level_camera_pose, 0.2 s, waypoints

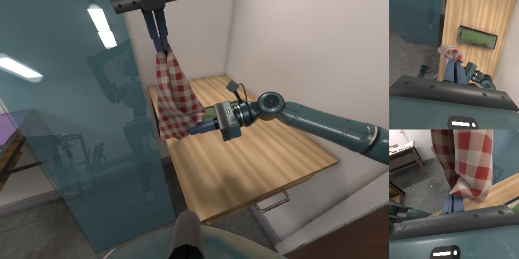R -3 290 323, -94 34 -5, -5 0 100, 2. L -68 75 344, 4 93 37, 94 -16 30, 4. Base. Head -2 42. Camera 1251, 0 67 74, 100 0 0
R499573331406534495495500600002 L483519336504593537594484530004 B500500500 E500500

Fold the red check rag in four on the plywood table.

R500572331407537494493499600003 L483519335505593537595485526006 B500500501
